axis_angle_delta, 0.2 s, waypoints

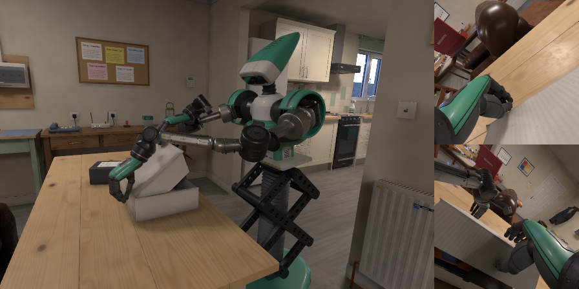R 526 -32 1006, 29 1 -96, 96 3 29, 56, tips 14 10 124, 21 81 125, 4 81 125, -12 82 121, -27 83 109. L 715 93 867, -5 0 -100, -100 0 5, 0, tips 15 -42 124, 21 -51 126, 4 -50 124, -13 -51 122, -28 -53 109. Base. Camera 807 875 1205, -47 -86 -21, -88 48 3

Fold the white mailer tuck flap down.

right position: 0.1 0.0 -0.7; rotation: 0.05 -1.00 0.04 0.6; gripper: 4.1; thumb: 0.2 0.5 0.0; index: 0.0 0.0 0.0; ring: 0.0 0.0 0.0; little: 0.0 0.0 0.0
left position: 0.0 0.0 -0.1; thumb: 0.0 -0.3 -0.1; index: 0.0 0.3 -0.1; middle: 0.0 0.0 0.0; ring: 0.0 -0.1 0.0; little: 0.0 0.0 0.0
base: 0.0 0.0 0.0
